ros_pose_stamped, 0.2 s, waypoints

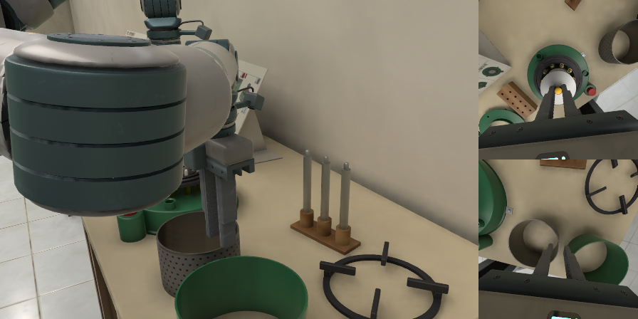R 441 -292 916, 0 0 -100, 33 -94 0, 28. L 424 48 998, 0 0 -100, -35 -94 0, 18. Base. Camera 321 -879 1274, 24 90 -37, 96 -28 -5
right_pose: {position: {x: 0.4414, y: -0.2918, z: 0.9160}, orientation: {x: 0.985, y: 0.170, z: 0.000, w: 0.001}}
right_gripper: {position: 0.0283}
left_pose: {position: {x: 0.4240, y: 0.0480, z: 0.9978}, orientation: {x: 0.984, y: -0.176, z: -0.001, w: 0.001}}
left_gripper: {position: 0.0185}
base: {forward: 0.0000, left: 0.0000, turn_left: 0.000}

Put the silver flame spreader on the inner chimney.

right_pose: {position: {x: 0.4380, y: -0.2953, z: 0.9029}, orientation: {x: 0.985, y: 0.170, z: 0.000, w: 0.001}}
left_pose: {position: {x: 0.4234, y: 0.0485, z: 0.9961}, orientation: {x: 0.984, y: -0.176, z: 0.002, w: -0.002}}
left_gripper: {position: 0.0325}
base: {forward: 0.0000, left: -0.0001, turn_left: 0.000}
